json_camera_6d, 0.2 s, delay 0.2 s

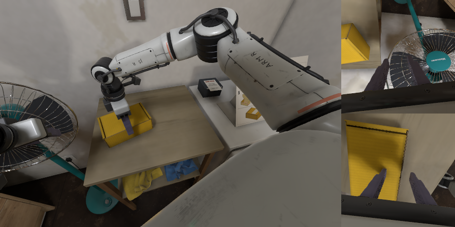R -188 55 552, 0 69 72, 51 62 -59, 63. L -411 76 416, -33 14 93, -86 36 -36, 50. Base. Head -33 46. Camera 1368, 0 -70 -72
{"right": {"position": [-0.188, 0.055, 0.552], "rotation": [0.861, -0.366, 0.353, 0.508, 0.624, -0.593], "gripper": 0.063}, "left": {"position": [-0.411, 0.076, 0.416], "rotation": [0.389, 0.921, -0.001, -0.861, 0.363, -0.356], "gripper": 0.050}, "base": [0.000, 0.000, 0.000], "head": [-0.581, 0.800]}

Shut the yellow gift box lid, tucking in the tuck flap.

{"right": {"position": [-0.168, 0.011, 0.538], "rotation": [0.869, -0.362, 0.337, 0.494, 0.632, -0.597], "gripper": 0.063}, "left": {"position": [-0.411, 0.076, 0.416], "rotation": [0.389, 0.921, -0.002, -0.861, 0.363, -0.356], "gripper": 0.050}, "base": [0.000, 0.000, 0.000], "head": [-0.582, 0.799]}
